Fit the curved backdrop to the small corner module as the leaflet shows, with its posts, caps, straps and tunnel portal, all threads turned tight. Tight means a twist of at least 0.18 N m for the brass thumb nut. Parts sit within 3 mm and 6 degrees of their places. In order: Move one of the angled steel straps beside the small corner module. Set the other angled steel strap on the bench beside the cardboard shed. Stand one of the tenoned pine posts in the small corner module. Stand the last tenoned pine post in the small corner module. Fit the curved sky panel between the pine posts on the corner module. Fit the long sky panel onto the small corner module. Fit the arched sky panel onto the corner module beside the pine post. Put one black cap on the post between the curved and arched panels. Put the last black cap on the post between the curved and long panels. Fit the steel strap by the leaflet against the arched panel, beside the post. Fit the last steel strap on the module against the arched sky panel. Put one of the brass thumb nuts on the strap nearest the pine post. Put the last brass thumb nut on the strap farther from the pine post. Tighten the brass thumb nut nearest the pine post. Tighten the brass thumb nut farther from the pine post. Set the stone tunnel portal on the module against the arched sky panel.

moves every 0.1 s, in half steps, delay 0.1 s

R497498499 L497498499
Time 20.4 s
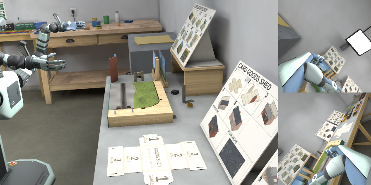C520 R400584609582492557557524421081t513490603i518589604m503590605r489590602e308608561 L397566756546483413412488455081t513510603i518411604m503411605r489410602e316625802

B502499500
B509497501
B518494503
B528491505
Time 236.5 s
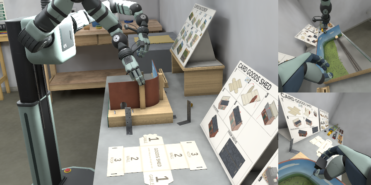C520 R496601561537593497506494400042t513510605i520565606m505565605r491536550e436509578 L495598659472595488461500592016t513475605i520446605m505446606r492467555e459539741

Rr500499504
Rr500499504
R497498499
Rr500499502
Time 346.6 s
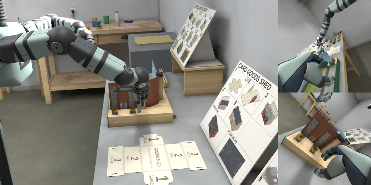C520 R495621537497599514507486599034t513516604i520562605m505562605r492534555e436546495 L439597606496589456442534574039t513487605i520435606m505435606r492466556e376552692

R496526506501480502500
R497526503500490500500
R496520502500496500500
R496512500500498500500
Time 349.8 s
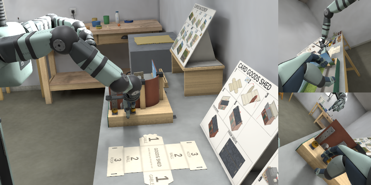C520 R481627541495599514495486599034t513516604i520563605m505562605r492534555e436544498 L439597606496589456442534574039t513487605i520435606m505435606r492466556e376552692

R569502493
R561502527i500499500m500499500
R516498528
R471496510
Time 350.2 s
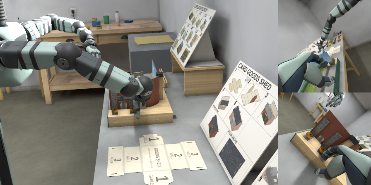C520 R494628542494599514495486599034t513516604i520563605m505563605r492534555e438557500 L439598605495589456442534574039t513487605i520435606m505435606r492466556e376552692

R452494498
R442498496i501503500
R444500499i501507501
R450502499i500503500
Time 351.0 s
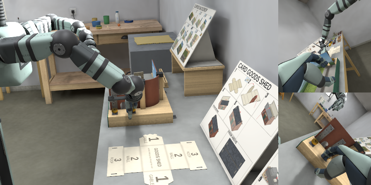C520 R488628538494599514495486599035t513516604i520563605m506563606r492534555e438554498 L439597606496589455442534574039t513487605i520435606m505435606r492466556e376552692

R518498527
R471496510
R450494499
R443498498
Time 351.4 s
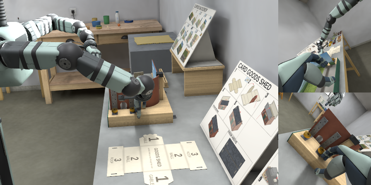C520 R490628542494599514496486599032t513516604i519559605m506563606r492534555e438551500 L439598606495589455442534574039t513487605i520435606m505435606r492466556e376552692

R444500499i502506501e492450497
R450502499500498500500i501503500m501506501e494464496
R497502482i500501500m501507501
R547500468m500502500
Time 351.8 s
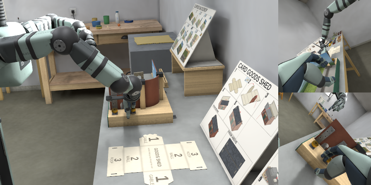C520 R481628541495599514495486599034t513516604i520563605m505562605r492534555e437544498 L439597606496589456442534574039t513487605i520435606m505435606r492466556e376552692

R569502493
R561502527m500499500
R515500526
R472496511
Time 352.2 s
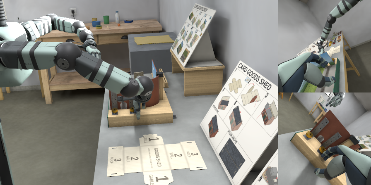C520 R494628542494599514495486599034t513516604i520563605m506563605r492534555e438557500 L439598605495589456442534574039t513487605i520435606m505435606r492466556e376552692

R452494498
R442496496
R443500498
R452502498m501505501
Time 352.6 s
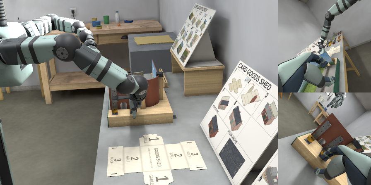C520 R485627541495599514496486599031t513516604i520562605m504558604r492534555e437544499 L439597605495589456442534574039t513487605i520435606m505435606r492466556e376552692

R498502484m501506502
R548500469
R566502492m500501500
R558502526m500499500
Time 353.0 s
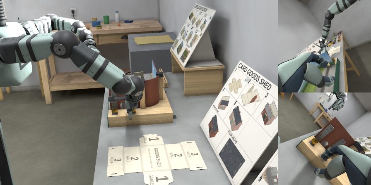C520 R488628538495599514495486599035t513516604i520563605m506564606r492534555e438554498 L439597606496589455442534574039t513487605i520435606m505435606r492466556e376552692

R516498528
R472496511
R452494498
R445498497
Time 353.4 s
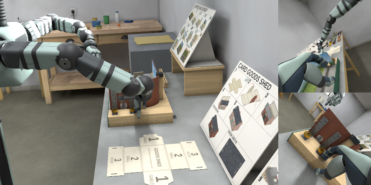C520 R491628542495599514496486599032t513516604i519559605m506563606r492534555e438551500 L439598606495589455442534574039t513487605i520435606m505435606r492466556e376552692

R444500499
R452502498m501506501
R497502482m501507501
R545500467
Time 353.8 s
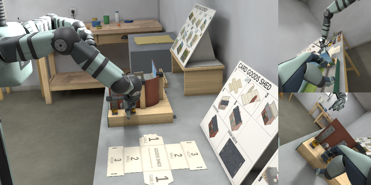C520 R481628541495599514495486599034t513516604i520563605m505562605r492534555e437545500 L439597606496589456442534574039t513487605i520435606m505435606r492466556e376552692

R555502475m500501500
R546500496m500499500
R529498508
R514496507
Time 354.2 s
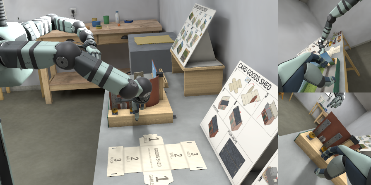C520 R493628538494599514495486599034t513516604i520563605m505563605r492534555e438559498 L439598605495589456442534574039t513487605i520435606m505435606r492466556e376552692

R504496505
R501498502
hold
hold
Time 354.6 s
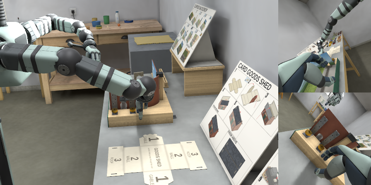C520 R495628538495599514495486599034t513516604i520563605m505563605r492534555e438561499 L439597606496589455442534574039t513487605i520435606m505435606r492466556e376552692

hold
hold
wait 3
R495498498
hold
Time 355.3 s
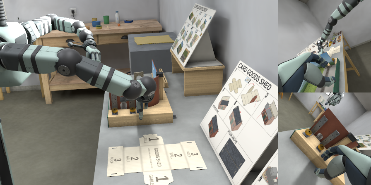C520 R495628538495599514495486599034t513516604i520563605m505563605r492534555e438561499 L439597606495589455442534574039t513487605i520435606m505435606r492466556e376552692

hold
R497498514
R495498530
R479498524
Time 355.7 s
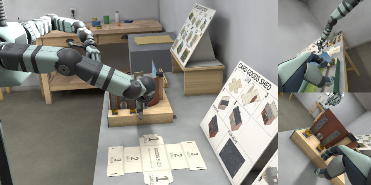C520 R494628541495599514495486599034t513516604i520563605m505563605r492534555e438560500 L439597605496589456442534574039t513487605i520435606m505435606r492466556e376552692

R461498505
R449496497500500500500
R440498496
R441500498i502507501
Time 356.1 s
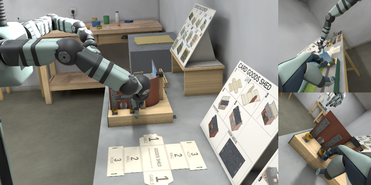C520 R488628542495599514496486599031t513516604i519559605m504560604r492534555e438547501 L439598605495589456442534574039t513487605i520435606m505435606r492466556e376552692

R450502499m501506502
R498502484i500501500m501506502
R547500468i500499500m500502500
R568502492
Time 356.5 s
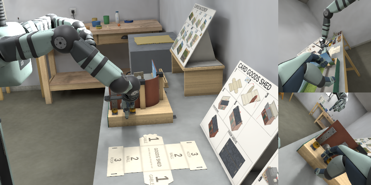C520 R484628540495599514495486599035t513516604i520564605m505563606r492534555e437549499 L438597606496589455442534574039t513487605i520435606m505435606r492466556e376552692

R560502525m500499500
R516500528
R470496512
R449494502
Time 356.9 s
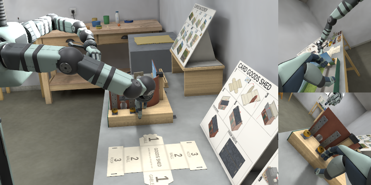C520 R492629542494599514495486599034t513516604i520562605m505563605r492534555e438555501 L439598606495589456442534574039t513487605i520435606m505435606r492466556e376552692

R441498498
R442500500i502507501
R450502499m501507501
R499502481i500501500m501508502
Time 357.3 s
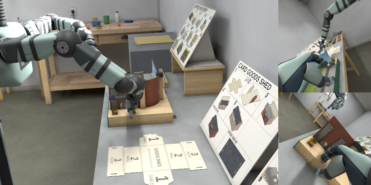C520 R482628542495599514496486599032t513516604i520563605m505559605r492534555e437543503 L439597605496590456442534574039t513487605i520435606m505435606r492466556e376552692

R547500468m500502500
R566502492
R560502525m500499500
R518498527m500499500
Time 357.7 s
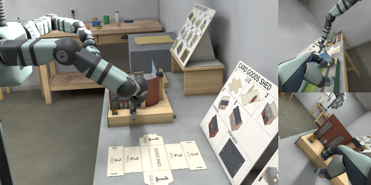C520 R491628540494599514495486599035t513516604i520563605m505563605r492534555e438560501 L439598605495589456442534574039t513487605i520435606m505435606r492466556e376552692

R472496511
R450494499
R440498496500500500500
R442500500i502506501
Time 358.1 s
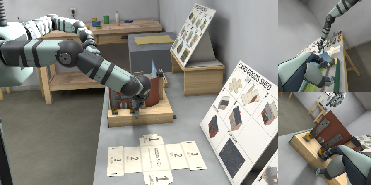C520 R488628542495599514496486599031t513516604i519559605m504560604r492534555e438548503 L439598605495589456442534574039t513487605i520435606m505435606r492466556e376552692

R452502498m501506502e498470520
R499502481m501507502
R548500469m501502500
R565502495
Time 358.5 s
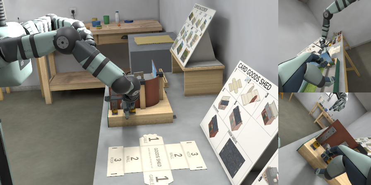C520 R484628540495599513496486599034t513516604i520563605m505563605r492534555e438551501 L439597606496589455442534574039t513487605i520435606m505435606r492466556e376553692

R560500525500500500500m500499500
R517498525
R471496510
R449492502
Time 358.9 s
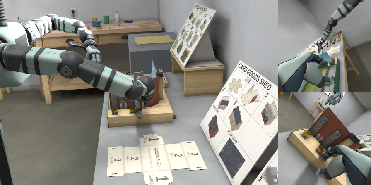C520 R493629542494599513496487599034t513516604i520562605m505563605r492534555e438559503 L439598605495589456442534574039t513487605i520435606m505435606r492466556e376552692

R445496497
R461498499
Rm501506501
R491502504m501508502
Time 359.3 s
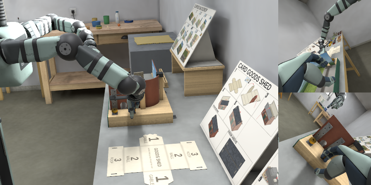C520 R485628541495599514497486599031t513516604i520563605m504557604r492534555e438549505 L439597605496589456442534574039t513487605i520435606m505435606r492466556e376553692

Rm501509502
R494502502500500500500m502510503
R482502503m502511503
R465502504m501512503
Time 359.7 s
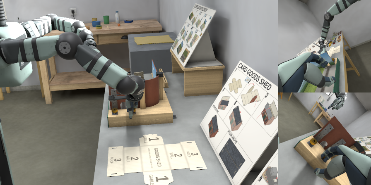C520 R484628541495599514497486599032t513516604i520563605m505558604r492534555e438547506 L439597605495589456442534574039t513487605i520435606m505435606r492466556e376552692

R487502490m501511502
R534500471500498500500m500503500
R560502482500498500500m499496499e501596456
R569502515m498495499e497608486
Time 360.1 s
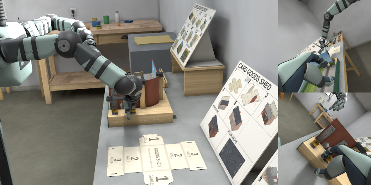C520 R486628539494599514495486599037t513516604i520563605m507567606r492534555e438556501 L438597606496589455442534574039t513487605i520435606m505435606r492466556e376553692

R540500529m499496499e497570510
R492498516e503494512
R457496505e506442515
R443494498e504430524 Le506498498
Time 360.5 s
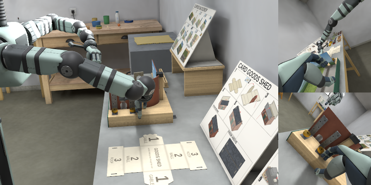C520 R492629542495599513496487599033t513516604i519560605m506563605r492534555e439558503 L439598606495589456442534574039t513487605i520435606m505435606r492466556e376553692

R438498497
R440500501i501506501m501503501
R470502491i500501500m501507502
R525500472m500504501
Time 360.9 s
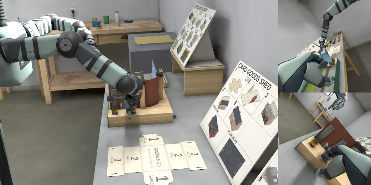C520 R481628541495599514496486599034t513516604i520563605m505561605r492534555e438547508 L439597605496589456442534574039t513487605i520435606m505435606r492466556e376553692

R558502478m500501501e498594447 Le506500498
R563502506e496604474
R546498527m500499500e497572503
R500494522e502498510
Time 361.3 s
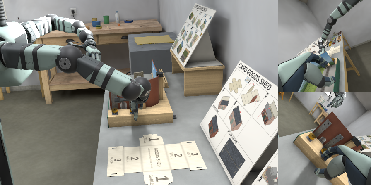C520 R493629540494599514496486599034t513516604i520563605m505563606r492534555e438565502 L439598605495590456442534574039t513487605i520435606m505435606r492466556e376553692

R463494511
R448496500
R440500496
R441500498i502507501
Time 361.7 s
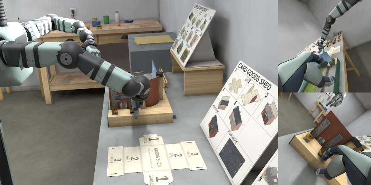C520 R488628541495599514497486599030t513516604i519559605m504559604r492534555e439550505 L439597605495589456442534574039t513487605i520435606m505435606r492466556e376553692

R457502496i500502500m501506502
R507502480m501506502
R544494469500502500500m500502500
R533478484498510501500
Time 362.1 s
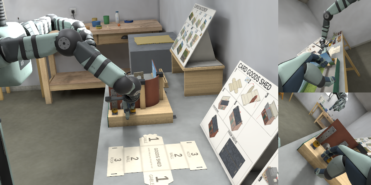C520 R484628539495599514496486599035t513516604i520563605m505563606r492534555e438552502 L439597606496589455442534574039t513487605i520435606m505435606r492466556e376553692

R506468515498516501500m500499499
R493474542497524499500m500499500
R492488553496530500500
R493496551494530500500e492454544
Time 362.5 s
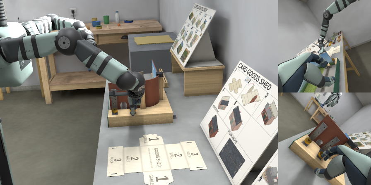C520 R487623543496599513511488599034t513516604i520563605m505563605r492534555e437540511 L439597605495589456442534574039t513487605i520435606m505435606r492466556e376553692

R497502540496524500500
R498512522497514499500
R497520508500506500500
R496516502500504500500
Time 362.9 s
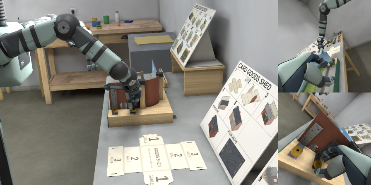C520 R487625551498599510526491596034t513516604i520563605m505563605r492534555e436536516 L439597606495589455442534574039t513487605i520435606m505435606r492466556e376553692

R498508501
R498504501
hold
R497500499
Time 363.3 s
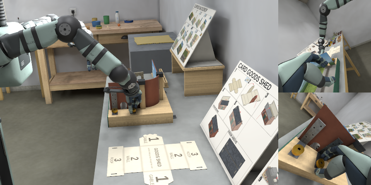C520 R487627551498599510527491596034t513516604i520563605m505562605r492534555e437537516 L439597606496589456442534574039t513487605i520435606m505435606r492466556e376553692

hold
Ri501500501
hold
hold
Ri500499500
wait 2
R498498496
hold
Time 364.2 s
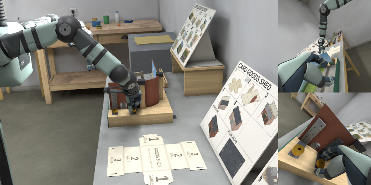C520 R487627551498599510527491596034t513516604i520562606m505562605r492534555e437537516 L439597606495589455442534574039t513487605i520435606m505435606r492466556e376553692

hold
R499500498502500499500i500498499
R499502498t500504500i500494499m500496500
Rm500495500
Rt500504500m500495500
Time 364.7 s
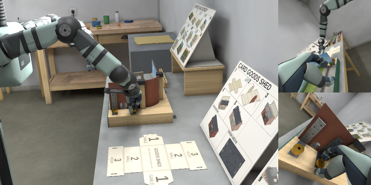C520 R487628551498599511527490596030t513518604i520559605m505561605r492534555e437538516 L439597606496589455442534574039t513487605i520435606m505435606r492466556e376553692

Rt500504500i500496500m500495500
Rt500504500m500495500
Rt500504500i499496500m500495500
Rt500499500i499501500m500495500
